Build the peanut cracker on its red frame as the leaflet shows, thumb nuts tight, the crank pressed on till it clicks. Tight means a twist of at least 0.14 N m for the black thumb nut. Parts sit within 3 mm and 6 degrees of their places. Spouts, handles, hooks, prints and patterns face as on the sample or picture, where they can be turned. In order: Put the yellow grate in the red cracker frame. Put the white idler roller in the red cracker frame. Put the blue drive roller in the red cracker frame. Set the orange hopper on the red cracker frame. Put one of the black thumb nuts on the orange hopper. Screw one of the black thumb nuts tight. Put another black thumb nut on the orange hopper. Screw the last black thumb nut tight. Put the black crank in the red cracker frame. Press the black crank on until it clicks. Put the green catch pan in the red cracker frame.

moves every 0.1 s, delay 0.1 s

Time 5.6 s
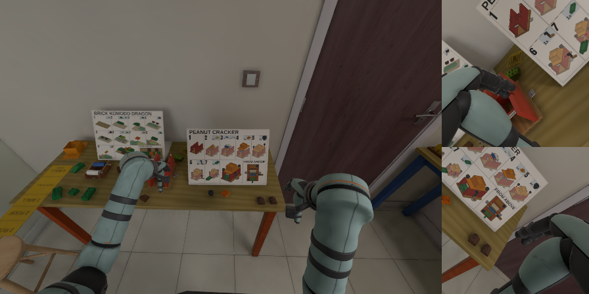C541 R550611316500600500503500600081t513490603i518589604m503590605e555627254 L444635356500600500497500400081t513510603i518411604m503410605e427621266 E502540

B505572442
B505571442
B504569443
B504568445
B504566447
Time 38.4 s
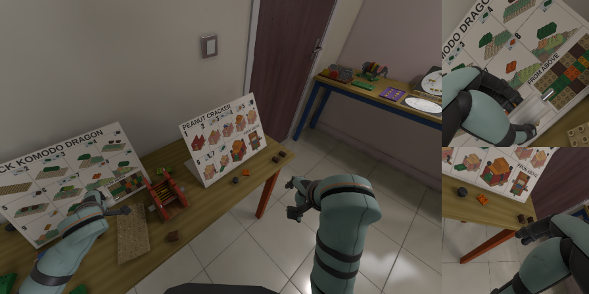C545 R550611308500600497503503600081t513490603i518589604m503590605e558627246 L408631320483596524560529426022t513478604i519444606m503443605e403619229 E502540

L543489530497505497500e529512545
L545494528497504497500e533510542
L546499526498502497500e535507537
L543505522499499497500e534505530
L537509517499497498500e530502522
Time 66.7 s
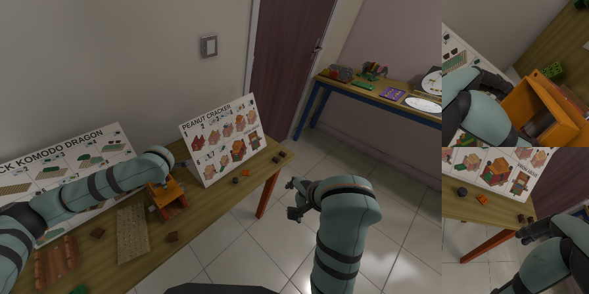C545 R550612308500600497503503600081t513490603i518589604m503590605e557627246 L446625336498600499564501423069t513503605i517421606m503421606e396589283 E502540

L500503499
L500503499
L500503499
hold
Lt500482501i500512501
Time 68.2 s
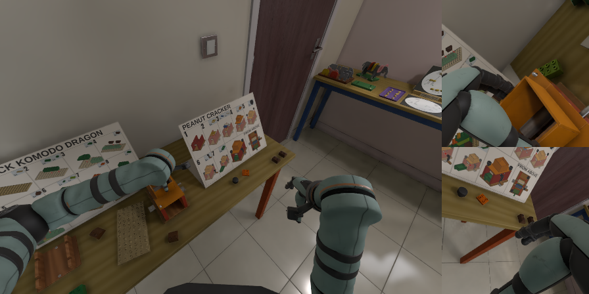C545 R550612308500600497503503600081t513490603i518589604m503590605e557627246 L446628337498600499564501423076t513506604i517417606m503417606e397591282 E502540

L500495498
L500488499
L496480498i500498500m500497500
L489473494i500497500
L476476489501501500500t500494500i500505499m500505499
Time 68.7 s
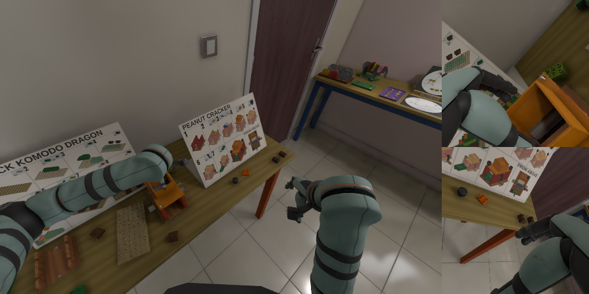C545 R550612308500600497503503600081t513490603i518589604m503590605e557627246 L444622336498600499564501423078t513507604i517416606m503416606e395589283 E502540

L461488484t500489500i500510500m500510499
L452498480500501499500t500489500i501510500m500511500
L449500479500501499500t500490500i501510500m500512500e463487452
L450500478500501500500i500506500m500507500
L452500477500501500500t500495500i500502500m500501500
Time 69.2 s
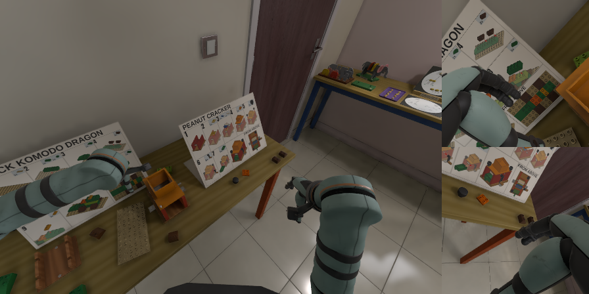C545 R550611308500600497503503600081t513490603i518589604m503590605e557627246 L421618327499600500562501422052t513493605i518429606m503429605e378581266 E502540

L452499477500501500500t500500499i500500499m500502500
L453498476500501500500t500497500i500504500m500504500
L459498477500501500500t499500500i500501500m500501500
L467498480500501500500t500492500i500505500m500502500
L472498483t500498500i500502500
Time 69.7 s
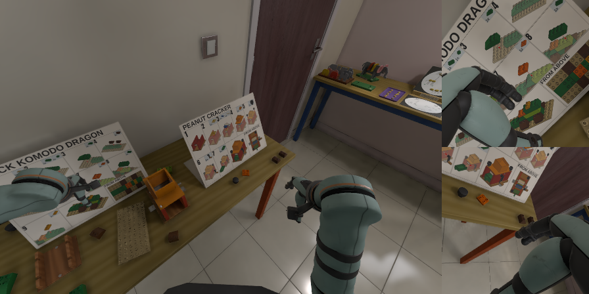C545 R550612308500600497503503600081t513490603i518589604m503590605e558627246 L396618315500600501560501420045t513490605i518432606m503432605e365558241 E502540

L475499484t500496500i500503500m500503500e502461483
L471500481499501500500t500501500i500501500m500501500e499503463
L460499475i500499500
L451499470500500500500i500499500
L451500470
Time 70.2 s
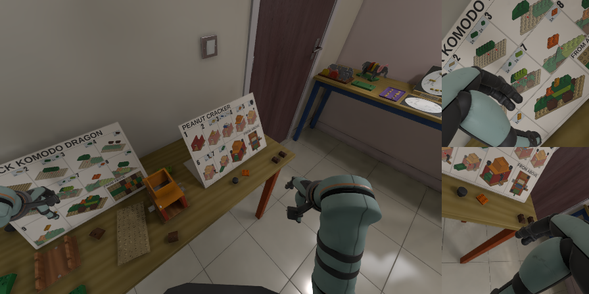C545 R550612308500600497503503600081t513490603i518589604m503590605e558627246 L377618304500600500559500419040t513487605i518434605m503434605e365549222 E502540

L452501473499501501500e510520458
L453503476e511525466
L453508481e510525477
L452512486499501501500e505517492
L452516495e499510505
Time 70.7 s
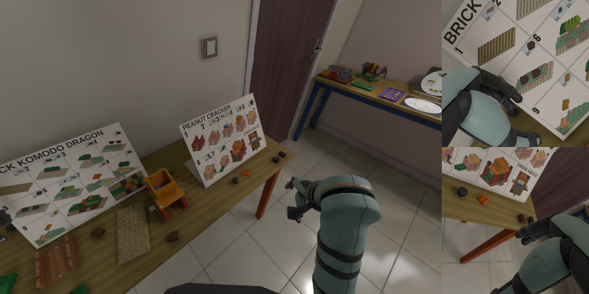C545 R550612309500600497503503600081t513490603i518589604m503590605e558627247 L348622291501600499557499418041t513487605i518434605m503434605e370563201 E502540

L452519503500501502500e496509516
L455522512
L458524517501501501500
L463523519
L468521519
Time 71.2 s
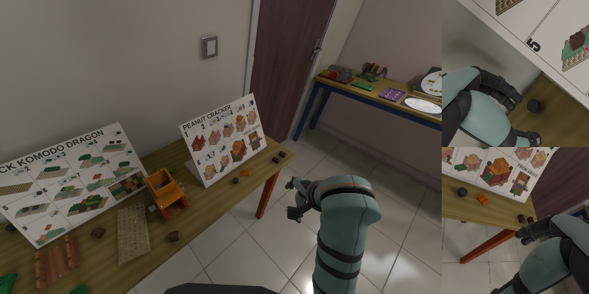C545 R550612309500600497503503600081t513490603i518589604m503590605e559627246 L323635297500600499556499417041t513487605i518434605m503434605e368570215 E502540

L477515516501501501500
L487509511
L495503505
hold
hold
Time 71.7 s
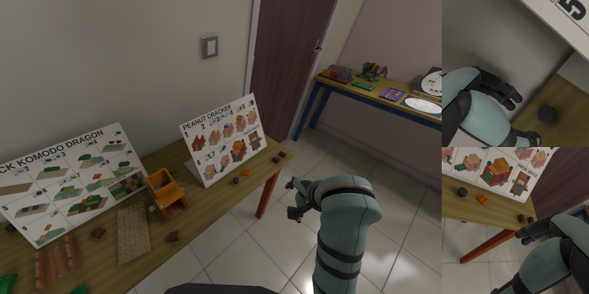C545 R550612308500600497503503600081t513490603i518589604m503590605e559627246 L316641302500600500555500417041t513487605i518434605m503434605e369576224 E502540

L501498499500500500500
hold
hold
L501502502
L502507504500499500500
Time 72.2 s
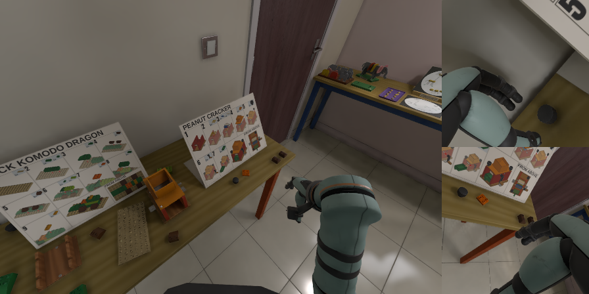C545 R550612309500600497503503600081t513490603i518589604m503590605e559627246 L316641303500600500555500417041t513487605i518434605m503434605e369577225 E502540

L502514507
L501519510500499500500
L501519508
L501516504
L502512501
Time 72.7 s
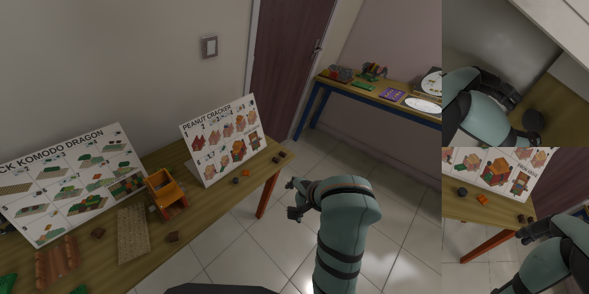C545 R550612308500600497503503600081t513490603i518589604m503590605e559627246 L316652307500600500556500417041t513487605i518434605m503434605e371584232 E502540

L501508500
L501504499
L501500499
hold
Lt500497500i500503500m500503500
Lt500495500i500505500m500505500
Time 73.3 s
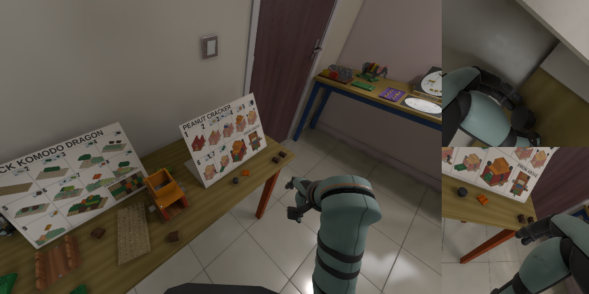C545 R550612308500600497503503600081t513490603i518589604m503590605e559627246 L316655307500600500556500417040t513487605i518435605m503435605e372586234 E502540

Lt500495500i500505500m500505500
Lt500495500i500506500m500505500
Lt500495500i500506500m500505500
Lt500495500i500506500m500505500
Lt500495500i500506500m500505500
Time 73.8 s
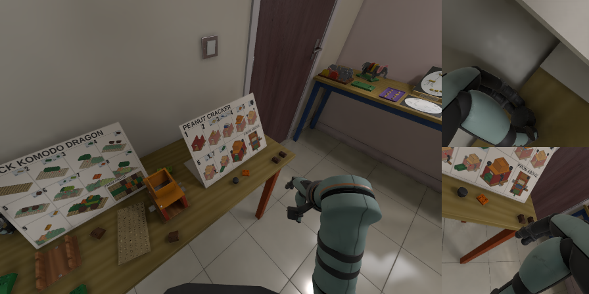C545 R550612308500600497503503600081t513490603i518589604m503590605e559627246 L316654307500600500556500417025t513480605i518443606m503442605e372586234 E502540

Lt500495500i500506500m500505500
Lt500499500i500502500m500501500
Lt500494498i500504498m500501499
Lt501489497i500506498m500502499
Lt501485496i499508497m500504498
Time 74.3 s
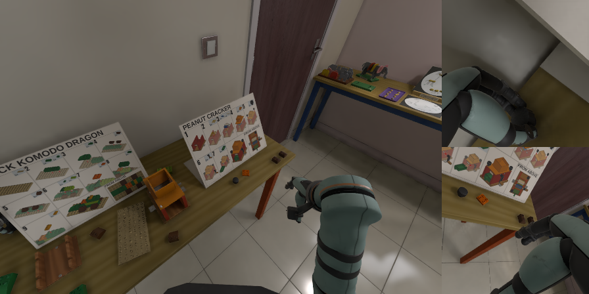C545 R550612308500600497503503600081t513490603i518589604m503590605e559627246 L316654307500600500556500417020t513478605i518446605m503445605e372586234 E502540

Lt501487496
Li499509497m501505498
Lt501487497
hold
hold
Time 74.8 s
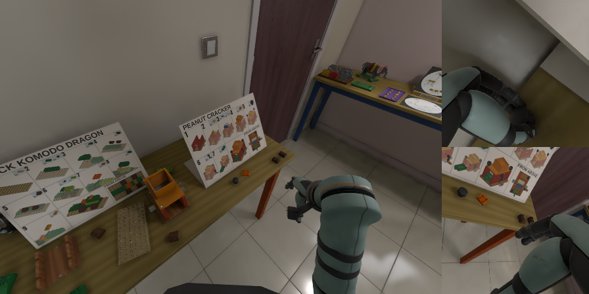C545 R550612308500600497503503600081t513490603i518589604m503590605e559627246 L316654307500600500556500417020t513478604i517446605m504445605e372586234 E502540

L502492498
L504486495501501500500
L511483486503503500500
L519482476505506500500
L527481468506509499500
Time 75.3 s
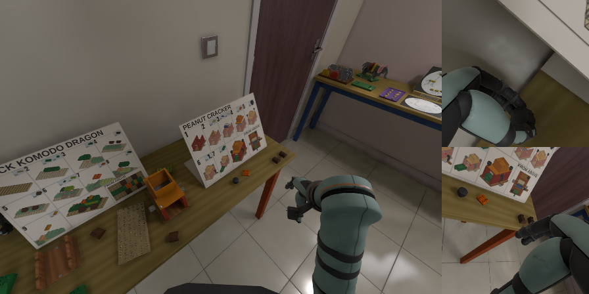C545 R550612308500600497503503600081t513490603i518589604m503590605e559627246 L319649303500600503554503416019t513478605i518446605m504445605e371583227 E502540

L533481464507511499500
L535482465508513499500
L535484470508515498500
L533488479507516498500
L531491489505517498500
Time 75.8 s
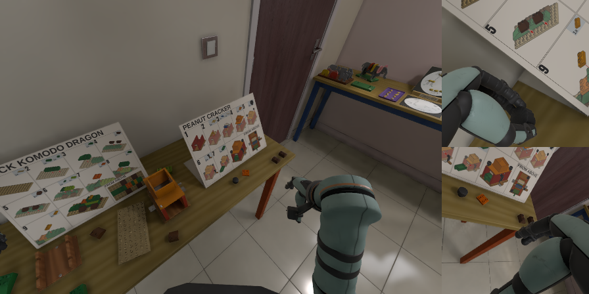C545 R550612309500600497503503600081t513490603i518589604m503590605e559627247 L337641287503599516533514407019t513478605i518446605m504445605e374576200 E502540

L529495499504518499500
L528497508504518499500
L528498516503518499500
L529498522502518500500
L531497527501518501500
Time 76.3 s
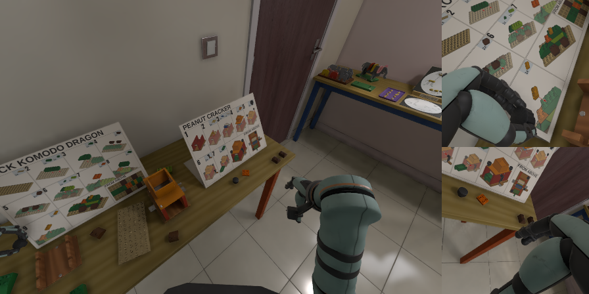C545 R550612309500600497503503600081t513490603i518589604m503590605e559627247 L352639291510597520500520402019t513478605i518446605m504445605e379583196 E502540

L533495530501517502500
L535494533500517503500
L537493534500517503500
L538491534500516503500
L539490534500514503500
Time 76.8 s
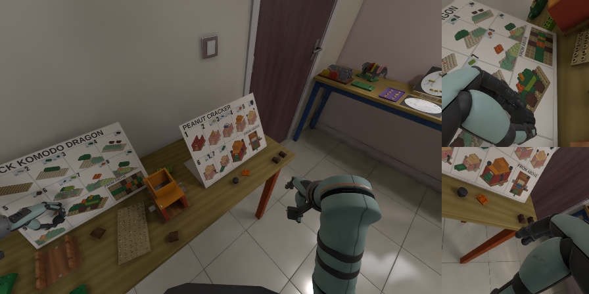C545 R550612309500600497503503600081t513490603i518589604m503590605e559627246 L373637310512598516465520408019t513478605i518446605m504445605e374585213 E502540

L540489532500513503500
L541488530501512503500
L542487529501511504500
L543486528500509504500t502487497i500508498m500505499
L544486527499508503500
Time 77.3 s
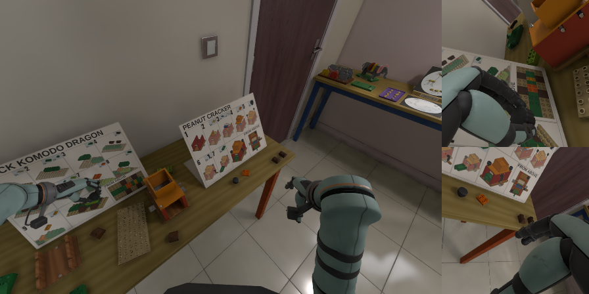C545 R550612308500600497503503600081t513490603i518589604m503590605e559627246 L393632326508599514446516417019t513478605i518446605m504445605e371584228 E502540

L544486526499507503500
L544487525499506504500e507505538
L545488524499505504500
L546489524498503503500
L547491524497500502500
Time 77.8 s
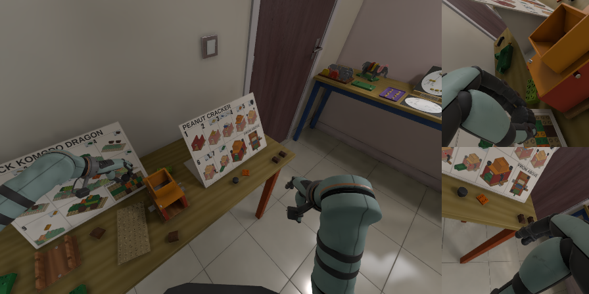C545 R550611308500600497503503600081t513490603i518589604m503590605e558627246 L417626340502599511436510424019t513478605i518446605m504445606e374585249 E502540

L547495524496497502500
L545498524495494501500
L537503521494492500500
L528506516495491500500
L518506510496492499500
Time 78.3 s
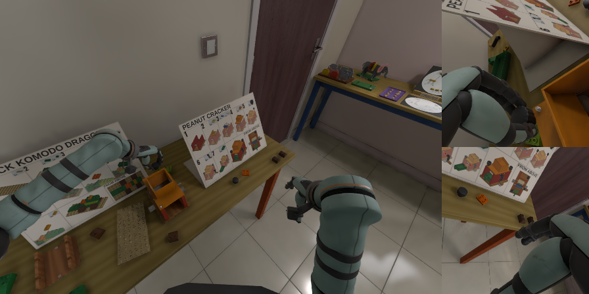C545 R550612308500600497503503600081t513490603i518589604m503590605e558627246 L439626353499600500443500418019t513478605i518446605m504445606e385588271 E502540

L510503506498495499500
L504501502499498500500
L502499499500499500500
hold
L500498499
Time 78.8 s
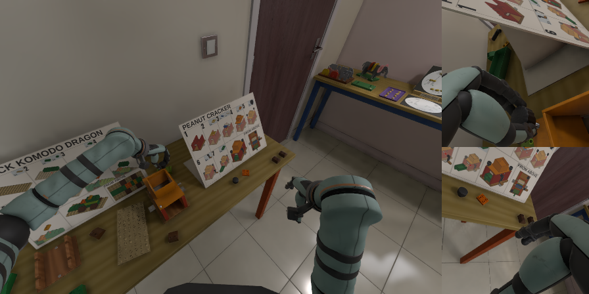C545 R550611308500600497503503600081t513490603i518589604m503590605e558627246 L443628355500600497449498414019t513478605i518446605m504445606e390590276 E502540

hold
hold
L501499498501500500500
L501500498502500500500
L500501498502500501500
L500501497502500501500
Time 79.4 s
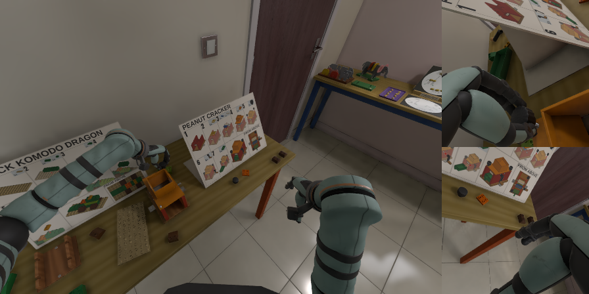C545 R550611308500600497503503600081t513490603i518589604m503590605e558627246 L443629355500600499449499414019t513478605i518446605m504445606e390591275 E502540

L501501498
L501502499
L501503499
L501503499
L501502499
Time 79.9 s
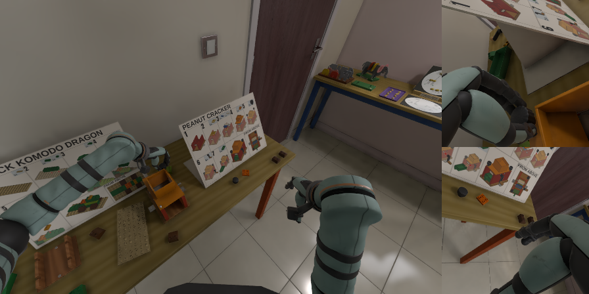C545 R550611308500600497503503600081t513490603i518589604m503590605e558627246 L443630355499600500449500414019t513478605i518446605m504445606e390591275 E502540

L501502499501502500500
L501501498501511500500e502502500
L501501498500521500500
L500501499499531500500
L500500498499538500500
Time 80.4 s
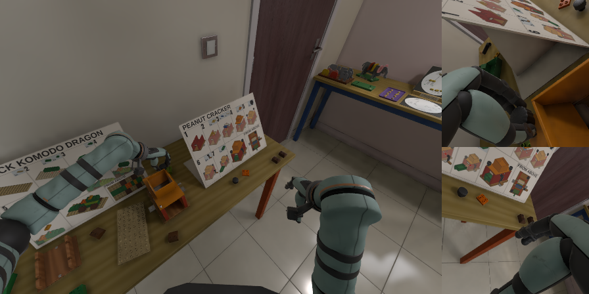C545 R550612308500600497503503600081t513490603i518589604m503590605e558627246 L443631355500600501431500427019t513478605i518447605m504446606e390592275 E502540

L500500498500535500500
L501500499500527500500
L501500499500515500500
hold
L501500498500501500500
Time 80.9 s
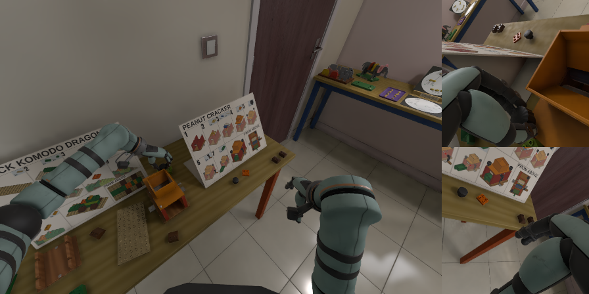C545 R550612308500600497503503600081t513490603i518589604m503590605e558627246 L443631355500600501406501466019t514478605i518447605m504446606e394589281 E502540

hold
Lt501490497i500506498m500503498
Lt500497499i500502499m500501499
Lt500501500i500499500m500499500
Lt500501500i500498500
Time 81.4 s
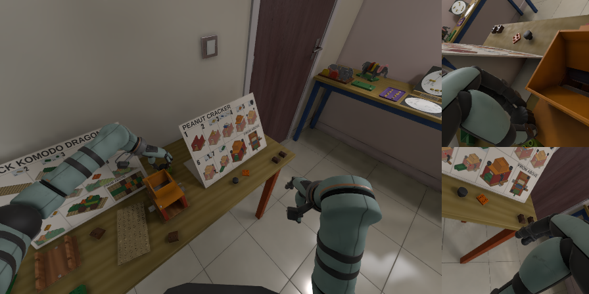C545 R550612308500600497503503600081t513490603i518589604m503590605e558627246 L443631355500600501406501467021t513479605i518446605m503446605e394589281 E502540

Lt500501500i500498500m500498500
Lt500502500i500497500m500497500
Lt500505500i500494500m500493500
Lt500510500i500489500m500489500
Lt500508500
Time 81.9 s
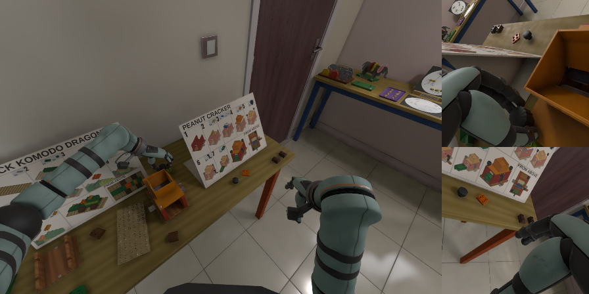C545 R550612308500600497503503600081t513490603i518589604m503590605e558627246 L443632355500600501406501467030t513483605i518441605m503440605e394589281 E502540

hold
Lt500501500i499497500
hold
L501498501500499500500
L503497510500492500500
L506496519500485500500
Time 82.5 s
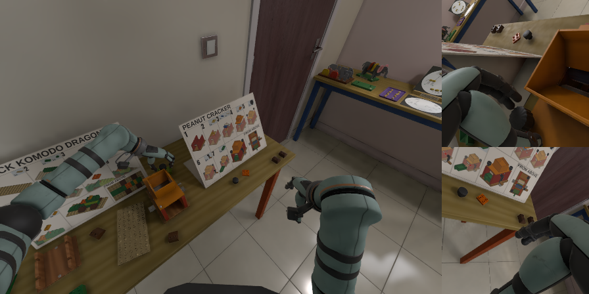C545 R550612308500600497503503600081t513490603i518589604m503590605e558627246 L443632355500600501406501466044t513489605i517432605m503433605e394589281 E502540

L511497520500482500500
L515498515500483500500
L517497505500486500500t500499500
L517497496500489500500t502497500
L513498487e498507493
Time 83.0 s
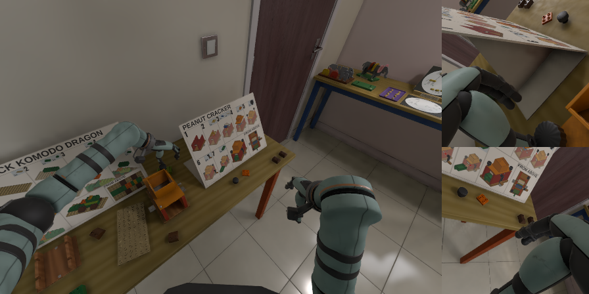C545 R550612308500600497503503600081t513490603i518589604m503590605e558627245 L449631363500600500419500441045t509490604i517432605m503433605e398588285 E502540

L506499481t507501500
L496499481t507505500
L487499485t504507500
L483500495t501507500
L483500504500500500500t498505500
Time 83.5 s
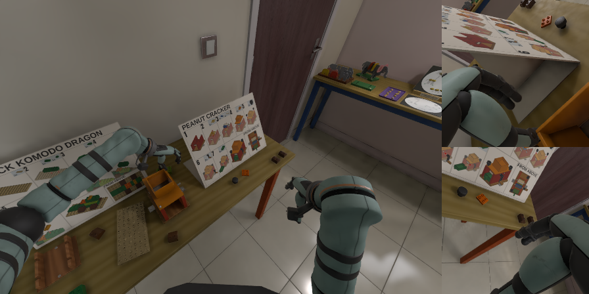C545 R550612308500600497503503600081t513490603i518589604m503590605e558627246 L448631356500600500422500437043t516488604i517432605m503433605e393590280 E502540

L488499511t496503500
L496499515t494500500
L506498515t495497500
L512498511t497495500
L510498506t499494500
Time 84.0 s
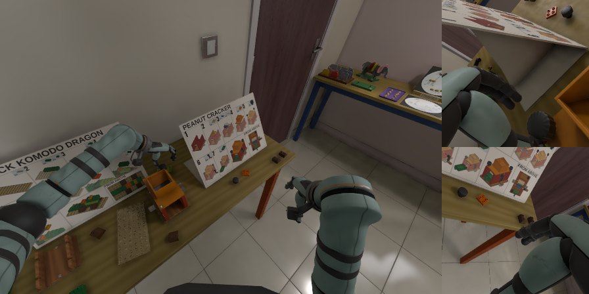C545 R550612308500600497503503600081t513490603i518589604m503590605e558627246 L445631362500600500422500437050t512494604i517432605m503433605e396589283 E502540

Lt501494500
Lt502495500
hold
L502498498t503498501
L508498495
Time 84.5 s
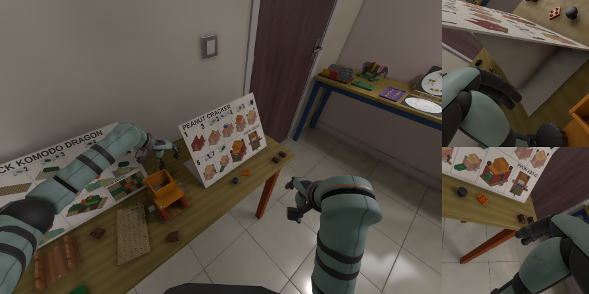C545 R550612308500600497503503600081t513490603i518589604m503590605e558627246 L447631364500600500422500437042t510487604i517432605m503433605e398589285 E502540

L514498492t504500501
L513499486t506501501
L506499481t507504500
L496499482t506506500
L488499486t503507500
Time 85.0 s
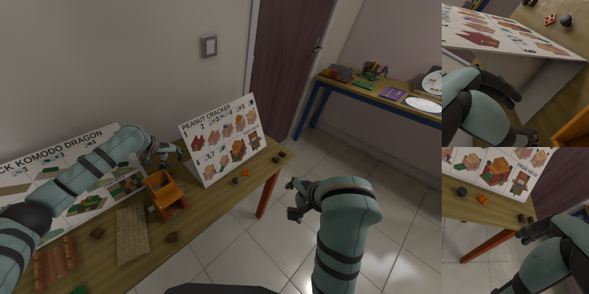C545 R550612308500600497503503600081t513490603i518589604m503590605e557627245 L451631358500600500422500437039t515484605i517432605m503433605e395590281 E502540

L483499495t500507500
L484499504t498505500
L490499511t497502500
L496499515t495499500
L505498515t495496500
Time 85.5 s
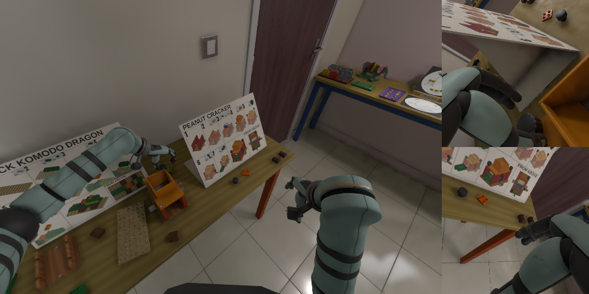C545 R550612308500600497503503600081t513490603i518589604m503590605e558627246 L445631359500600500422500437049t517493605i517432605m503433605e394589281 E502540

L513498511t496494500
L518498503t499494500
L519498494t501494500
L514498486t505495500
L506499481t507499500
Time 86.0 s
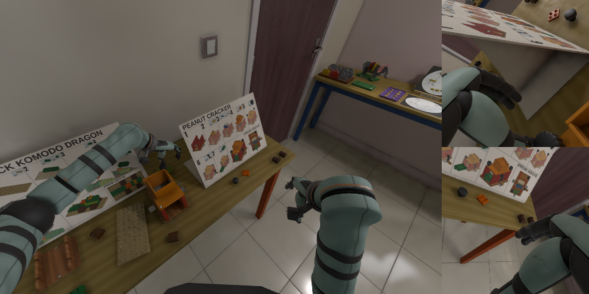C545 R550612308500600497503503600081t513490603i518589604m503590605e558627245 L450631363500600500422500437042t507487604i517432605m503433605e398589284 E502540

L496499481t507503500
L488500485t505507501
L483500494t501508501
L483499503t499508501
L488499511t496506500
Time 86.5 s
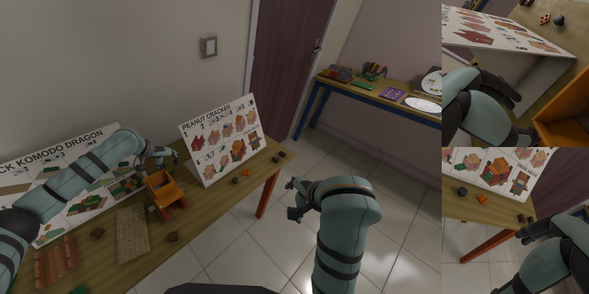C545 R550612308500600497503503600081t513490603i518589604m503590605e558627246 L448631356500600500422500437041t518486604i517432605m503433605e393590280 E502540

L496499516t494503500
L506498515t494499500
L514498511t496497500
L517498503t499495500
L518498494t502494500
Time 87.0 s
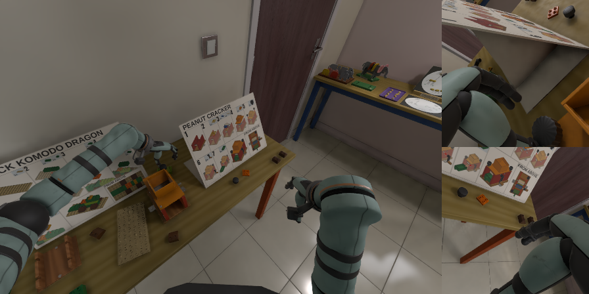C545 R550612308500600497503503600081t513490603i518589604m503590605e558627246 L447632363500600500422500437050t510495604i517432605m503433605e397589284 E502540

L514498486t505494500
L507499480t509497500
L496499481t509502501
L488499485t506506501
L483500494t502508501
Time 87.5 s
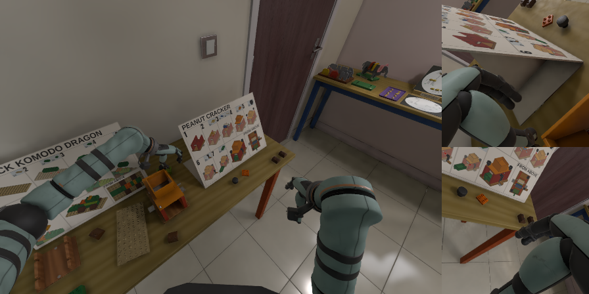C545 R550612308500600497503503600081t513490603i518589604m503590605e557627245 L451631358500600500422500437037t514482603i517432605m503433605e395590281 E502540

L483500503t499507500
L489499511t497505500
L496499515t495502500
L505498515t494498500
L512498512t496496500
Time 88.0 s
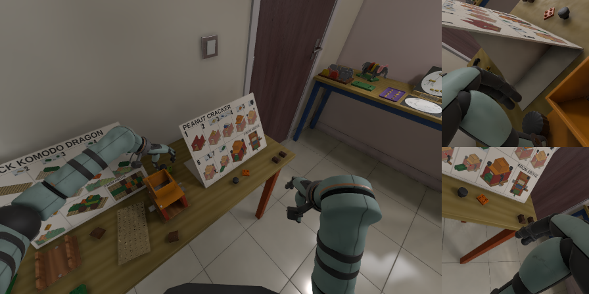C545 R550612308500600497503503600081t513490603i518589604m503590605e558627246 L444632361500600500422500437050t516494604i517432605m503433605e395589282 E502540

L511498506t498494500
Lt501494500
Lt502494500
Lt503495500
hold
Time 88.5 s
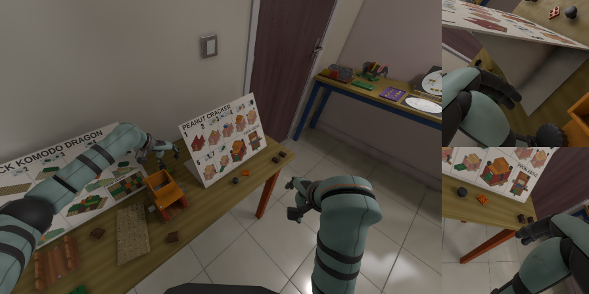C545 R550612308500600497503503600081t513490603i518589604m503590605e558627246 L447632364500600500422500437045t510490604i517432605m503433605e398589285 E502540

Lt503498501
Lt504499501
hold
Lt504500500
Lt504501500
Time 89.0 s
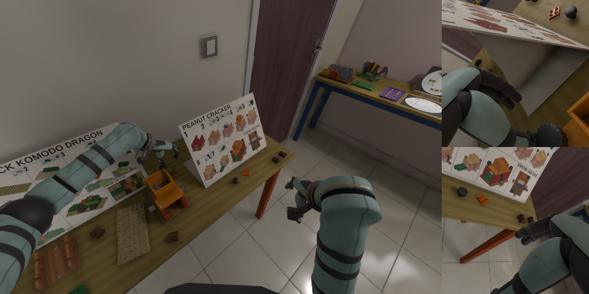C545 R550612308500600497503503600081t513490603i518589604m503590605e558627246 L447632364500600500422500437042t511487605i517432605m503433605e398589285 E502540

Lt504502500
hold
L506498496t504503500
L513498493
L513498488t505504500
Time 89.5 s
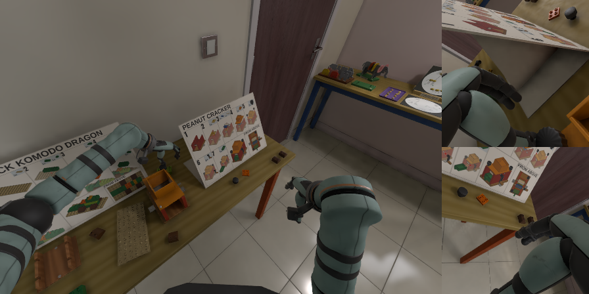C545 R550612308500600497503503600081t513490603i518589604m503590605e558627245 L449632363500600500422500437041t511486604i517432605m503433605e398589284 E502540

L508499482t506506500
L498499481
L489499484t502508500
L485499493t499505500
L484500501t497500500
